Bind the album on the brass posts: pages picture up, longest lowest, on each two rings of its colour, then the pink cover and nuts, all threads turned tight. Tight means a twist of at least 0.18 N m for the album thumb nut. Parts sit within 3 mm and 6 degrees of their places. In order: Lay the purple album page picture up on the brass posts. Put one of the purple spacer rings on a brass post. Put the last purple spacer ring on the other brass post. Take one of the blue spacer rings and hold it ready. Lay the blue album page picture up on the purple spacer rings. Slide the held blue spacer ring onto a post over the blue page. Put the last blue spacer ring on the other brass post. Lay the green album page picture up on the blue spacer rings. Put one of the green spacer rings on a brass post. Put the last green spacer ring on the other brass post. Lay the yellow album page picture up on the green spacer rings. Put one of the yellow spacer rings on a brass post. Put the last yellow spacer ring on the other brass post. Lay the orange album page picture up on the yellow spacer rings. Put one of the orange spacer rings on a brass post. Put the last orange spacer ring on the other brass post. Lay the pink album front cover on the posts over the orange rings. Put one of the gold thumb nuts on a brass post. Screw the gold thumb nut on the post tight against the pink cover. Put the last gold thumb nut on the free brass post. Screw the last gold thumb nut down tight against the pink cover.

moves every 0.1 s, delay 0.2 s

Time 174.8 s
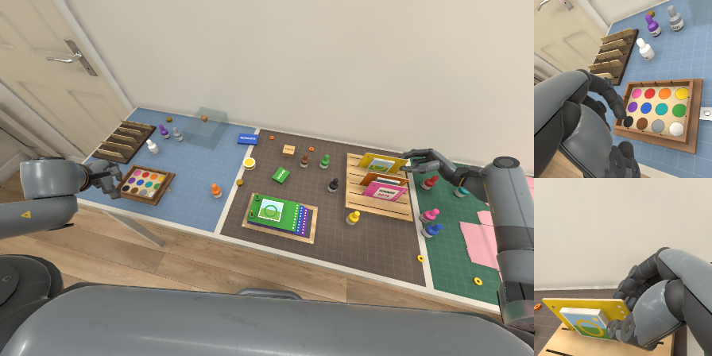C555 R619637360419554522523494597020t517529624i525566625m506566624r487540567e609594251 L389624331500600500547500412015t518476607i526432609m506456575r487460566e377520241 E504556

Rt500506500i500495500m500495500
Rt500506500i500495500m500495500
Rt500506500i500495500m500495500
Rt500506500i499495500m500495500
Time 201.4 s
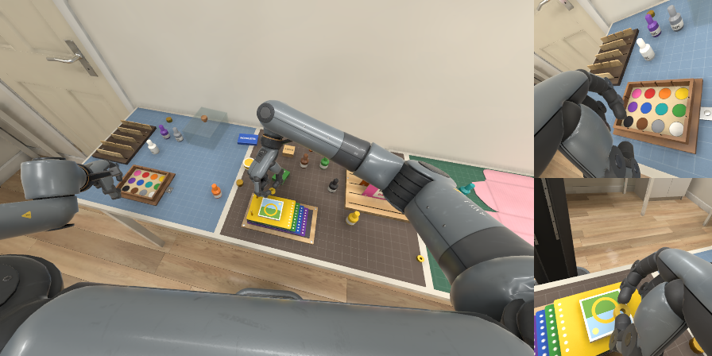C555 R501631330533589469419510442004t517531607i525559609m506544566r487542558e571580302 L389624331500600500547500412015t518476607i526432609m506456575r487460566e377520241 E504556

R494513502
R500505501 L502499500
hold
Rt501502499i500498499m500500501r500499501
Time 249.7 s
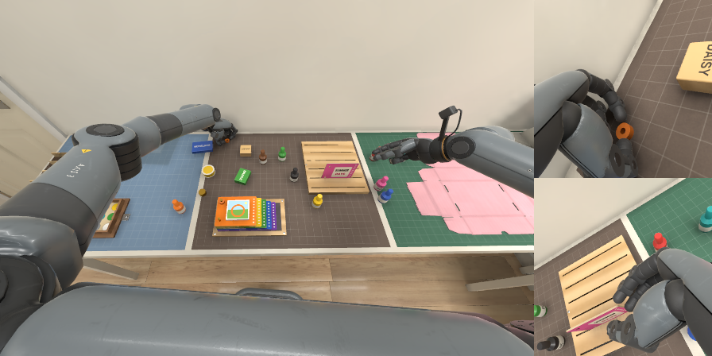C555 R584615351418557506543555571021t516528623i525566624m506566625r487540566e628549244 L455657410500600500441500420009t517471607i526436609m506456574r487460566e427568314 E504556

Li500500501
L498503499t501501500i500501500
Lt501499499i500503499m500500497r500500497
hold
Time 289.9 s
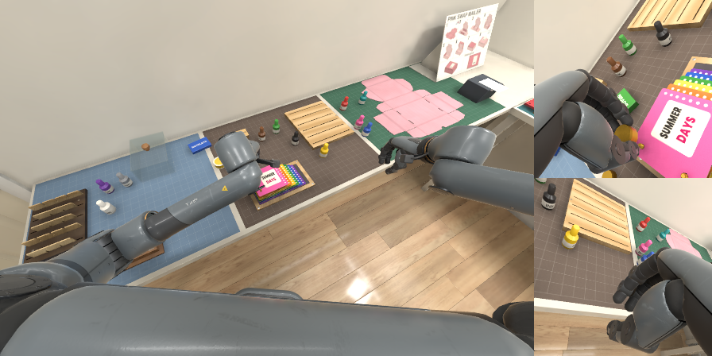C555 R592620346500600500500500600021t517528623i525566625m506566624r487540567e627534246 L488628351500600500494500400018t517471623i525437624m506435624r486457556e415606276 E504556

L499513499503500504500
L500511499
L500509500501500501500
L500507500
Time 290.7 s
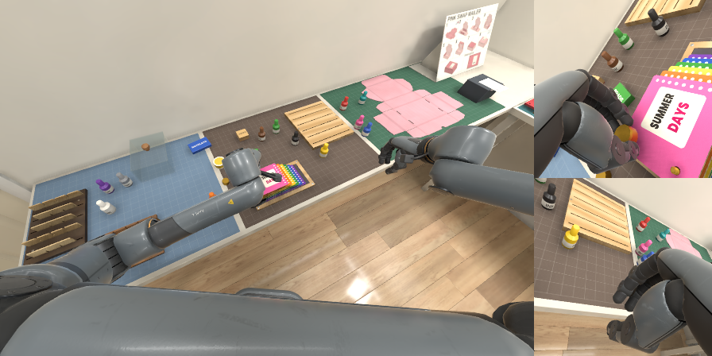C555 R592620346500600500500500600021t517528623i525566625m506566624r487540567e627534246 L487636351494600505491505401018t517471623i525437624m506435624r486457556e414606274 E504556

L498500499499546499500
L499500499499550500500
L499500500500551500500
L498500500500549499500
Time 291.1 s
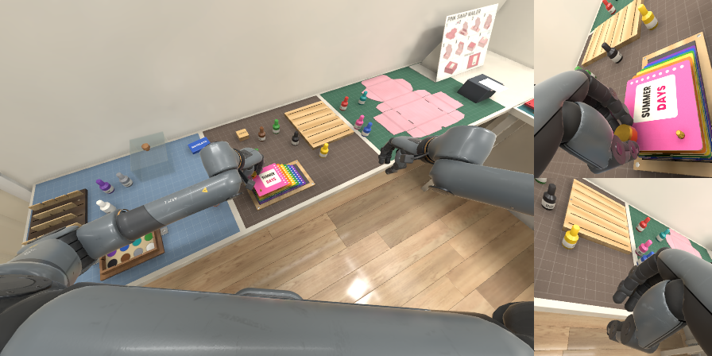C555 R592619346500600500500500600021t517528623i525566625m506566624r487540567e627534246 L487636351497600507445504417018t517470623i525437624m506435624r486457556e402597275 E504556

L498500501499548499500
L498500502499548500500
L498500502499548500500
L499500501499550499500
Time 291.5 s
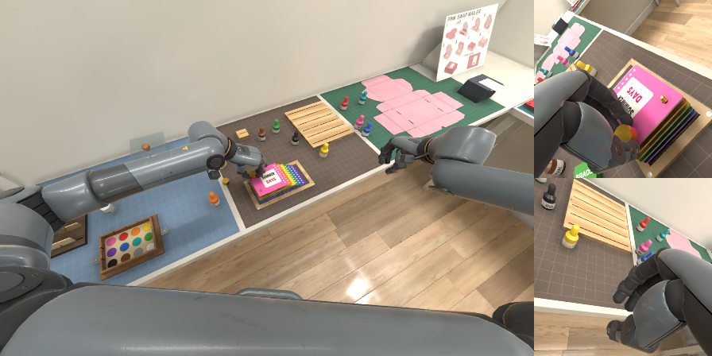C555 R592619346500600500500500600021t517528623i525566625m506566624r487540567e627534246 L487636351503600508402504483018t517470623i525437624m506435624r486457556e394579287 E504556

L500499501499551499500
L501499501499551500500
L501500501499551500500
L501500501500551500500t499489497
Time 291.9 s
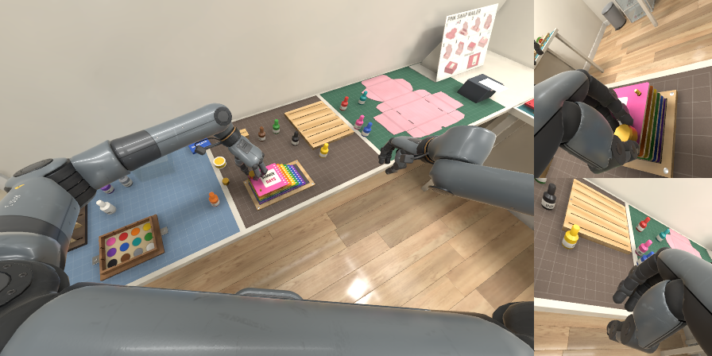C555 R592619346500600500500500600021t517528623i525566625m506566624r487540567e627534246 L486636351508600504415505553018t518470623i525437624m506435624r486457556e404575299 E504556

L501499501500551501500
L501499501499545501500
L502500500499536501500t499491498i500504499m500506498e533489514
L501499500500522501500t500496499i500502499m500502499
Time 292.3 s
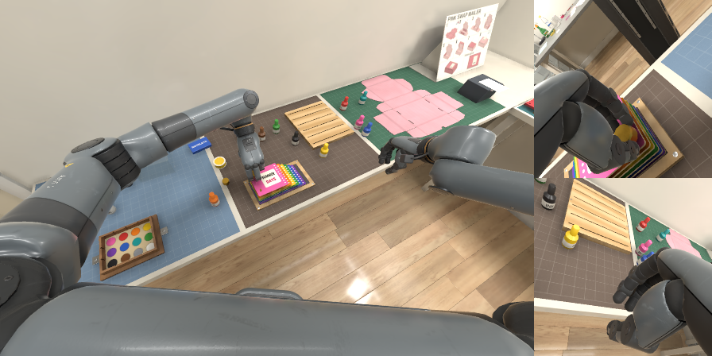C555 R592620346500600500500500600021t517528623i525566625m506566624r487540567e627534246 L487636351508600498473504596018t517470623i525437624m506435624r486457556e423574310 E504556

L501499500500510501500t500501500i500499500m500499500
Lt500501500
Lt500502500i500499500m500499500
Lt500502500i500498500m500498500
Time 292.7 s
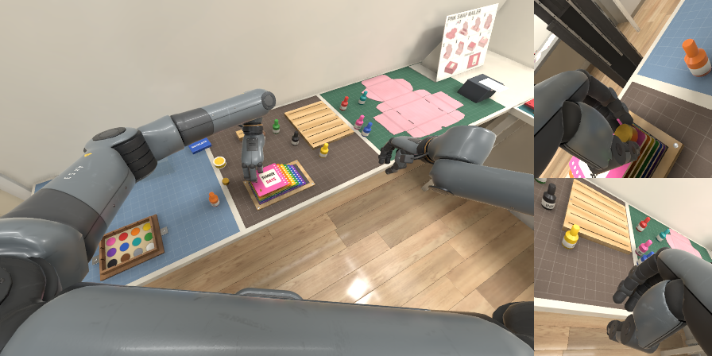C555 R592620346500600500500500600021t517528623i525566625m506566624r487540567e627534246 L487636351507600495499505600020t517471623i525435624m506434624r486457556e432571314 E504556

Lt500505500i500496500m500495500
Li501494500r500501505
Lt499504500i500496500r500503506
L499500500500498500500r500502507
L500500500500489503500r500501505
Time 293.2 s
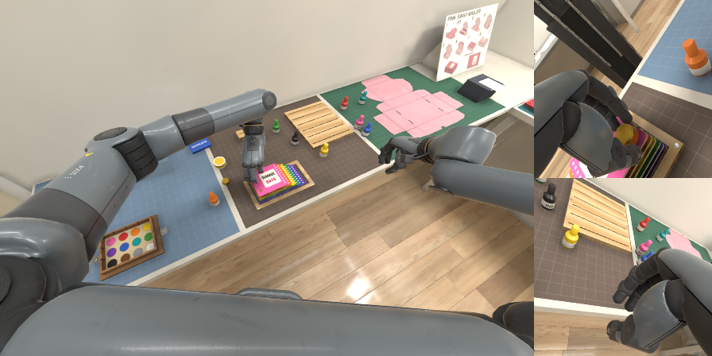C555 R592620346500600500500500600021t517528623i525566625m506566624r487540567e627534246 L487636351507600495500505600029t517476623i526431624m506430624r487458557e432571314 E504556

L501500500501476507500r500500504
L501500499500463506500e476501493
L500500499500454502500
L498500499500450500500
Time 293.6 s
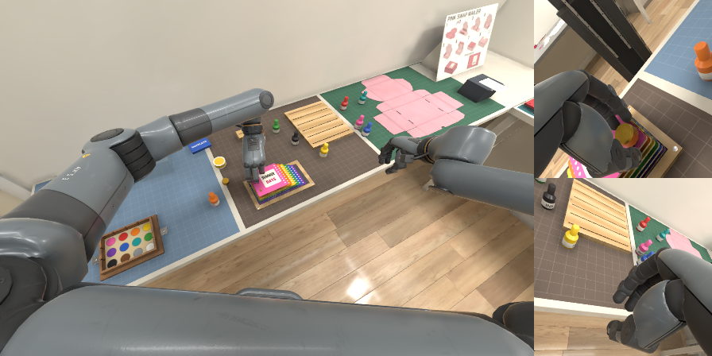C555 R592620346500600500500500600021t517528623i525566625m506566624r487540567e627534246 L487636352502600497482504598033t517478623i526429624m506429624r487460565e430571313 E504556

L498500499500449499500
L499499499501449499500e453502472
L500499498501449499500
L500500498500450499500
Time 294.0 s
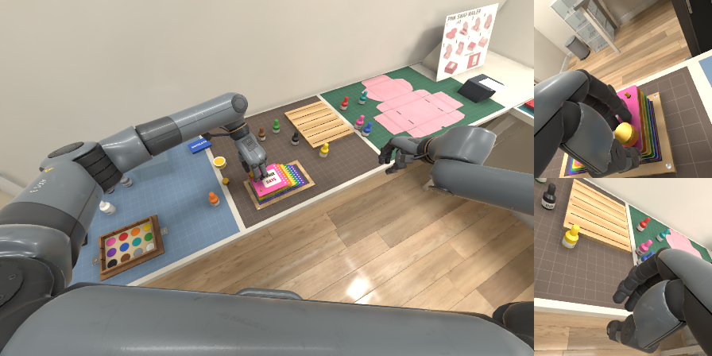C555 R592620346500600499500501600021t517528623i525566625m506566624r487540567e627534246 L487636352502600498422503562033t517478623i526429624m506429624r487460566e413573305 E504556

L500500499500451500500
L500500499501452500500
L502500498501454499500
L503500497501455499500
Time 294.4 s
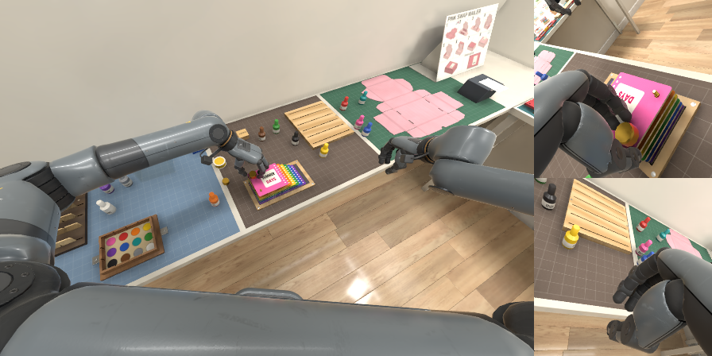C555 R592619346500600500500500600021t517528623i525566625m506566624r487540567e627534246 L486636352502600499400502493033t517478623i526429624m506429624r487460566e397572294 E504556

L502500498501454499500
L502499499502451500500
L501500500502449500500
L501499501501448500500
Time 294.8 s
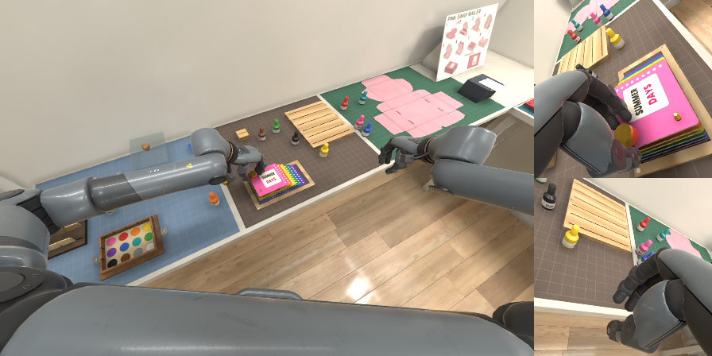C555 R592619346500600499500501600021t517528623i525566625m506566624r487540567e627534246 L487636351502600501427502432033t517478623i526429624m506429624r487460566e393581284 E504556

L501500501501448501500
L501500500501453501500t500495500i500504500m500505500
L501501499501460501500t500490500i499509500m500510500
L501500500500472501500t500498500i500500501m500501500e530512506
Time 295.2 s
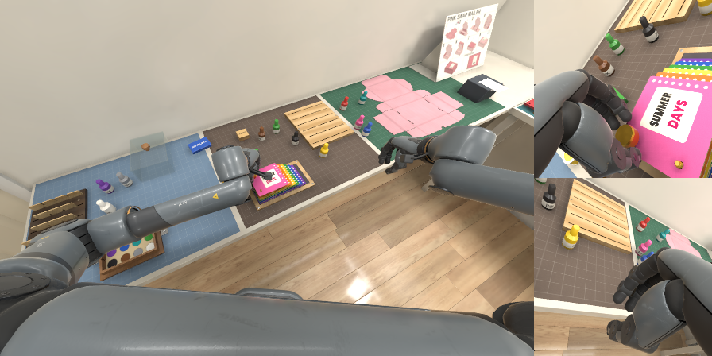C555 R592619346500600500500500600021t517528623i525566625m506566624r487540567e627534246 L487636351502600503484503401033t517478623i526429624m506429624r487460566e407599279 E504556

L500500500500487502500t501494499i500502500m500502499r500500499
Lt501490497i500503498m500504498r500500497
hold
L500499500500506500500t501493498i500503499r500500497
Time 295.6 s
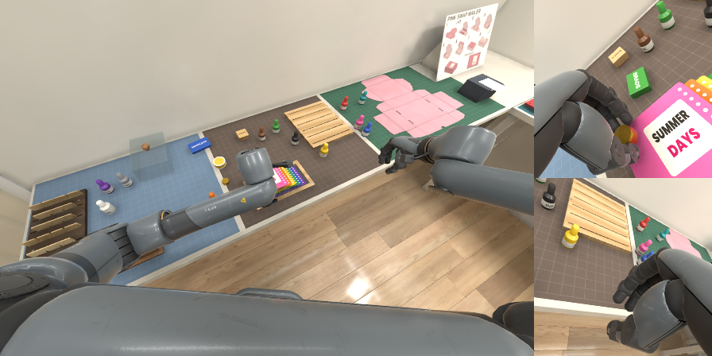C555 R592620346500600500500500600021t517528623i525566625m506566624r487540567e626534246 L487636351499600503535503406023t517473623i525433625m506433624r487460566e419605280 E504556

L500499500500518500500i500504500r500500497
L499499500500531500500r500500497
L499500500500542500500r500500497
L499500500499549499500e456467499
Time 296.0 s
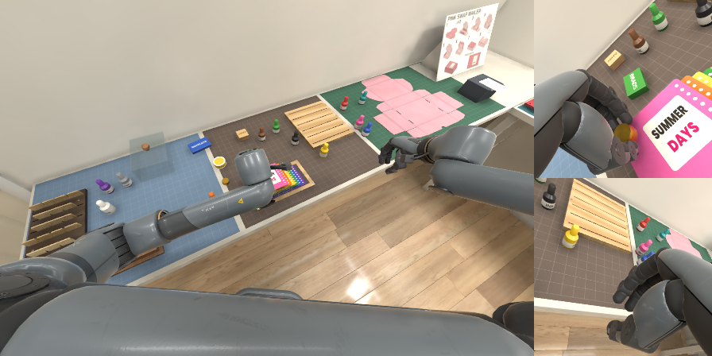C555 R592620346500600500500500600021t517528623i525566625m506566624r487540567e626534246 L487637351499600503524504403019t517470623i525434624m506435624r487460562e415604280 E504556

L499500500499551499500t500491498i500503499r500499497
L500500500500551499500t500490498i500504499m500504499
L500499500500550499500
L500500500499549499500r500499499
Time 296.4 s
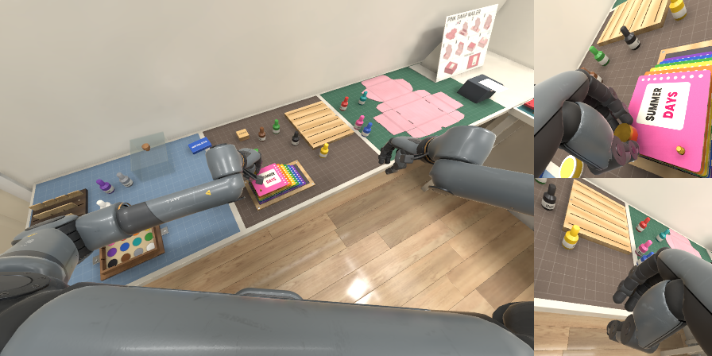C555 R592620346500600500500500600021t517528623i525566625m506566624r487540567e627534246 L487637351501600503457503410019t518470623i525435624m506435624r487460559e399592280 E504556

L499500501499546500500t500490497
L499500502499545500500r500498499
L500500502499545500500
L501500501499546499500
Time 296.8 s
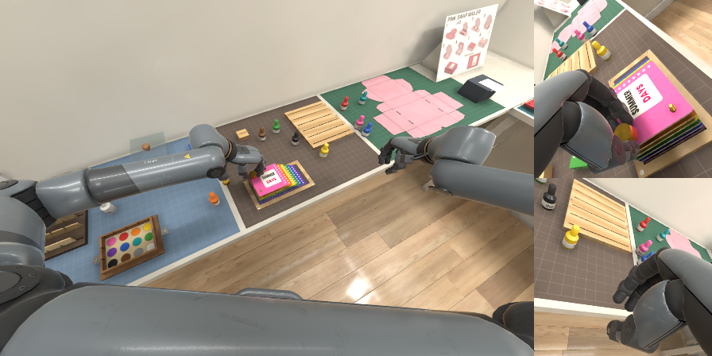C555 R592620346500600500500500600021t517528623i525566625m506566624r487540567e627534246 L487637351503600502412503453018t517470623i525435624m506435624r487458557e393573289 E504556

L501499501499549499500
L501499501499551500500
L502499501499552500500
L502499501499552500500
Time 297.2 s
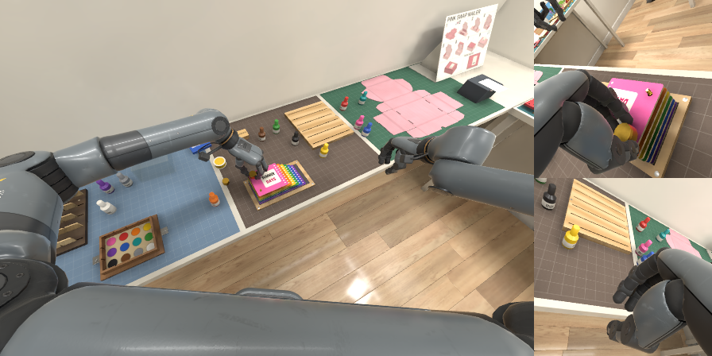C555 R592620346500600500500500600021t517528623i525566625m506566624r487540567e627534246 L487637352503600500404503527018t517470623i525435624m506435624r486457556e402570300 E504556

L502499500499552501500
L502499500500551501500
L502499500500545501500
L502499500500536501500t499492498e531494510
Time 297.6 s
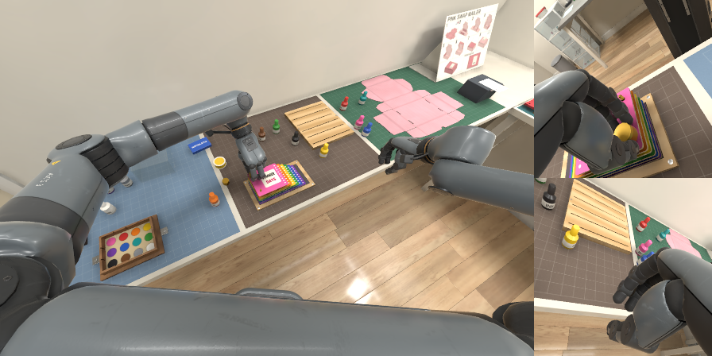C555 R592620346500600500500500600021t517528623i525566625m506566624r487540567e627534246 L487637352503600497448504585018t518470623i525435624m506435624r486457556e421571311 E504556

L502499499500523501500t499497499i500502499m500502499
L501499499500510501500t500501500i500499500m500499500
Lt500501500
Lt500502500i500498500m500498500
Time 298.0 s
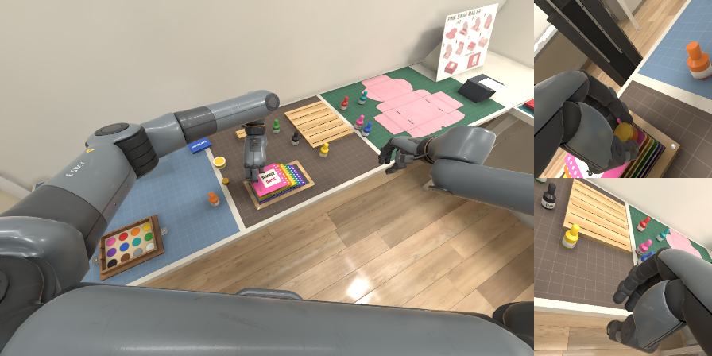C555 R592620346500600500500500600021t517528623i525566625m506566624r487540567e627534246 L487636352501600497498503600019t518470623i525434624m506435624r486457556e433569315 E504556

Lt500502500i500498500m500498500
L500499500t500504500i500496500m500496500
hold
Lt500503500m500497500r500502504
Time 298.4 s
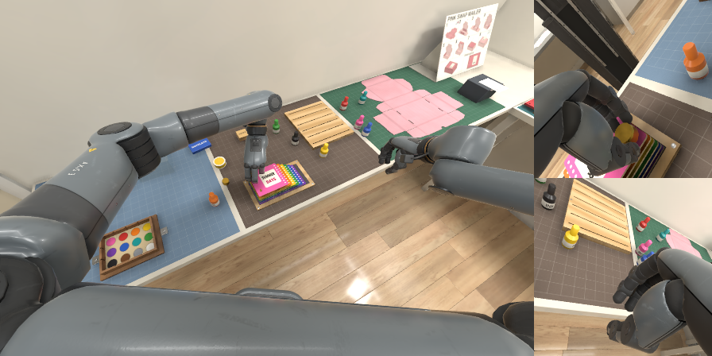C555 R592620346500600500500500600021t517528623i525566625m506566624r487540567e627534246 L487636352500600497500503600024t517473623i525431625m506432624r486457556e434569315 E504556

L500500499500498500500t500503500r500503506
L500500499500488500500r500503507
L499500500500475500500r500501506
L498500500500462500500r500500504e468504490
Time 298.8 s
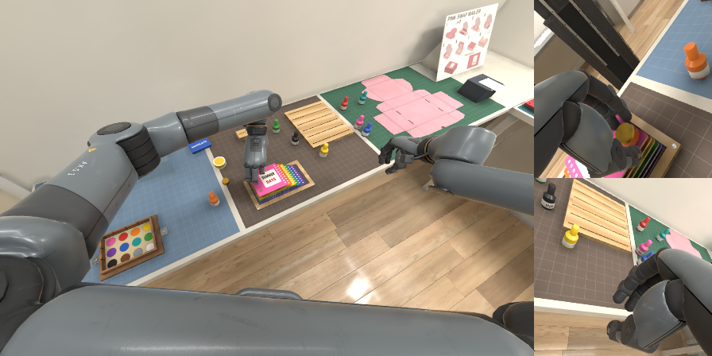C555 R592620346500600500500500600021t517528623i525566625m506566624r487540567e627534246 L487636351500600497497503600031t517476623i526429625m506429624r487459561e434569315 E504556

L498500499500453500500t499501501
L499499499500449499500r500500501e453503481
L499499499500449499500r500500501
L499499499500449499500
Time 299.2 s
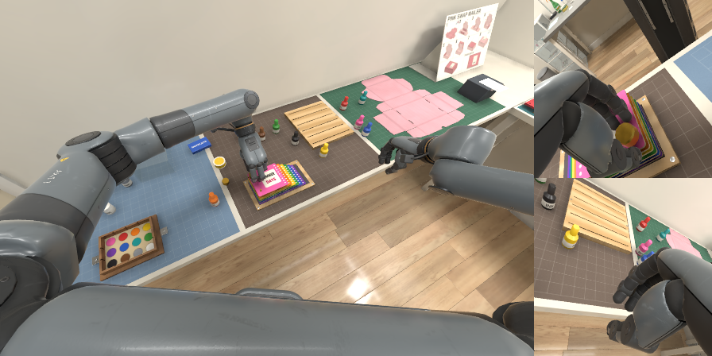C555 R592620346500600499500501600021t517528623i525566625m506566624r487540567e627534246 L487636351501600497441503581033t517478623i526429625m506429624r487460566e422571311 E504556

L500500498500449499500
L500500498501451500500
L500501499501452500500
L501500498501454499500e478506474
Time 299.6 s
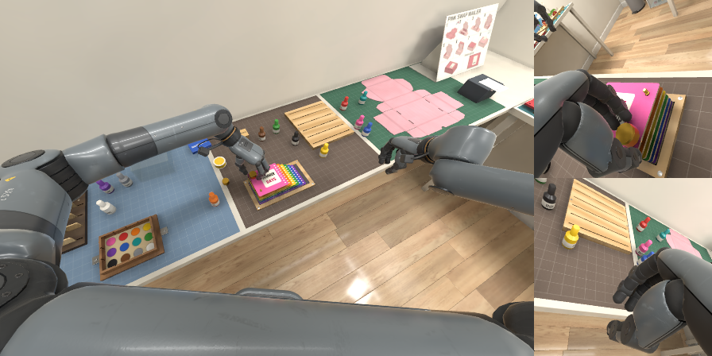C555 R592620346500600500500500600021t517528623i525566625m506566624r487540567e627534246 L487636352503600499402503519033t517478624i526429625m506429624r487460567e403571300 E504556

L502500498501455499500e485520472
L502499498501455499500
L502499499501453499500
L502500499501451500500
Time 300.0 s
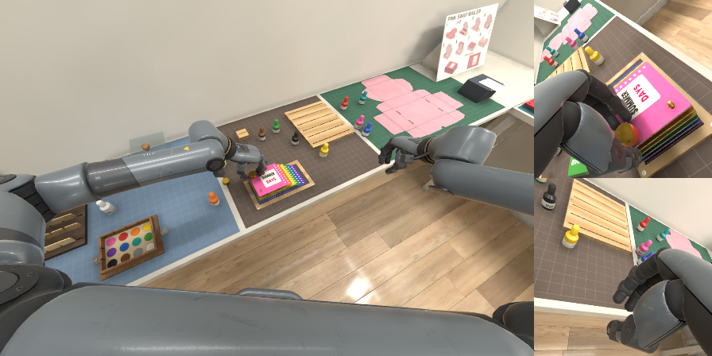C555 R592619346500600499500501600021t517528623i525566625m506566624r487540567e627534246 L487636351502600501412503453033t516478624i526429625m506429624r487460567e393573289 E504556

L502500500501449501500
L502499501501449501500
L501500501501448501500
L501500500501452501500t500494500i500505500m500504500
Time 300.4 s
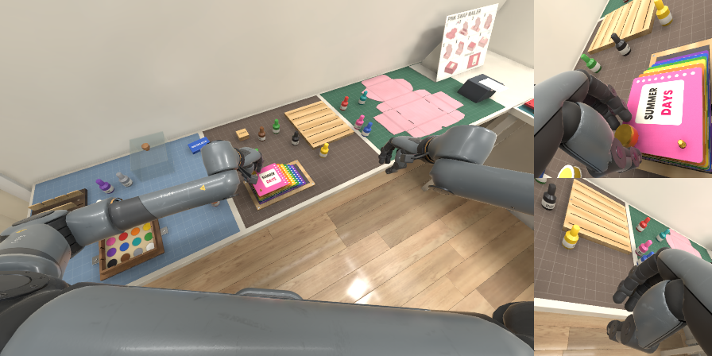C555 R592619346500600500500500600021t517528623i525566625m506566624r487540567e627534246 L487636351501600502465502406033t516478624i526429625m506429624r487460567e398590280 E504556

L501501499501460501500t500489500i499510500m500510500
L501501499501473501500t500496499i500501500m500501500
L500500500501487501500t501493498i500502499m500502499r500500498
L500500500500497501500t502489497i500504499m500504498r500500497
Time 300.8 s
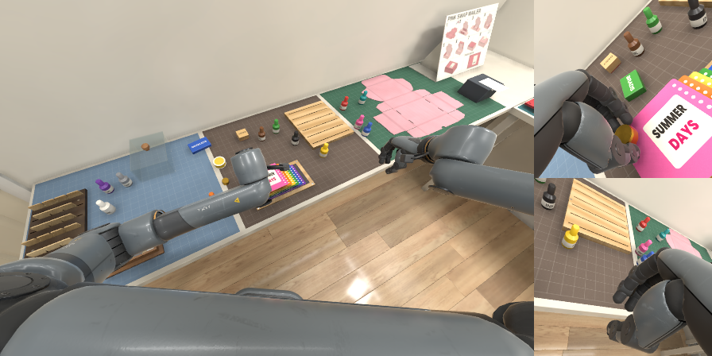C555 R592619346500600500500500600021t517528623i525566625m506566624r487540567e626534246 L487636351500600503528503404021t516472624i525434625m506434625r487460567e415604280 E504556

Lt502487497i500506499r500500497
L500500500500506501500m500505498r500500497
L500500500500518500500t501488497i500506499m500506499r500500497e480490499
L499500500500531500500r500500497
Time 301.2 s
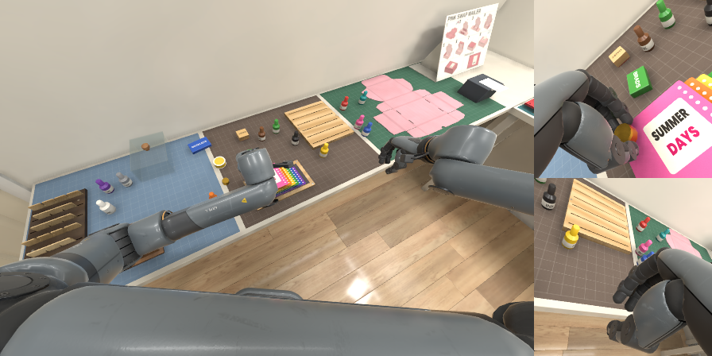C555 R592619346500600500500500600021t517528623i525566625m506566624r487540567e627534246 L487636351499600503533503406019t517470623i525434625m506434624r487460563e419606280 E504556

L499500500500542500500m500505498r500500497
L499500500500549500500e456468499
L499501500499552499500r500499497
L499501500499551499500
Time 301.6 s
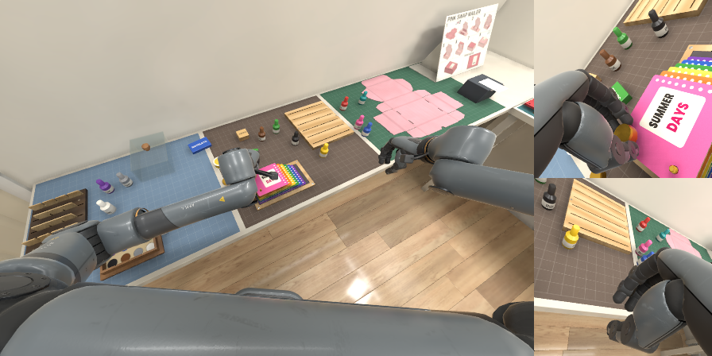C555 R592619346500600500500500600021t517528623i525566625m506566624r487540567e627534246 L487637351500600504484503401019t517470623i525435625m506435624r487460560e407599279 E504556

L499500501500550499500
L499500501500548499500r500499499
L499501502499546500500
L500501502499545500500
